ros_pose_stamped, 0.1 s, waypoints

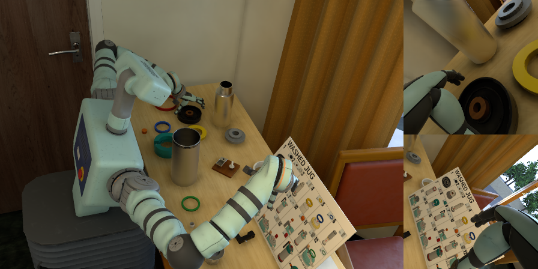R 489 -386 347, 0 0 -100, 88 47 0, 81, tips 13 -10 103, 18 89 104, 3 90 105. L 479 403 33, 0 0 -100, -99 -10 0, 81, tips 13 27 93, 18 -107 93, 3 -107 94. Base. Camera -42 -1066 1290, 28 69 -67, 95 -31 7
right_pose: {position: {x: 0.4887, y: -0.3855, z: 0.3469}, orientation: {x: -0.513, y: -0.858, z: 0.002, w: 0.001}}
right_gripper: {position: 0.0806}
right_thumb: {thumb_x: 0.0127, thumb_y: -0.0104, thumb_z: 0.1033}
right_index: {index_x: 0.0178, index_y: 0.0891, index_z: 0.1043}
right_middle: {middle_x: 0.0034, middle_y: 0.0897, middle_z: 0.1053}
left_pose: {position: {x: 0.4793, y: 0.4027, z: 0.0327}, orientation: {x: -0.743, y: 0.670, z: 0.003, w: 0.001}}
left_gripper: {position: 0.0806}
left_thumb: {thumb_x: 0.0131, thumb_y: 0.0275, thumb_z: 0.0926}
left_index: {index_x: 0.0176, index_y: -0.1065, index_z: 0.0931}
left_middle: {middle_x: 0.0031, middle_y: -0.1069, middle_z: 0.0938}
base: {forward: 0.0000, left: 0.0000, turn_left: 0.000}

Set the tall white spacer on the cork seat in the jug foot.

right_pose: {position: {x: 0.4888, y: -0.3858, z: 0.3467}, orientation: {x: -0.512, y: -0.859, z: 0.000, w: 0.000}}
right_thumb: {thumb_x: 0.0126, thumb_y: -0.0103, thumb_z: 0.1033}
right_index: {index_x: 0.0178, index_y: 0.0890, index_z: 0.1043}
right_middle: {middle_x: 0.0034, middle_y: 0.0896, middle_z: 0.1053}
left_pose: {position: {x: 0.4734, y: 0.3204, z: 0.0527}, orientation: {x: -0.647, y: 0.762, z: 0.001, w: 0.003}}
left_gripper: {position: 0.0804}
left_thumb: {thumb_x: 0.0131, thumb_y: 0.0273, thumb_z: 0.0926}
left_index: {index_x: 0.0177, index_y: -0.1065, index_z: 0.0932}
left_middle: {middle_x: 0.0032, middle_y: -0.1069, middle_z: 0.0938}
base: {forward: 0.0000, left: 0.0001, turn_left: 0.000}
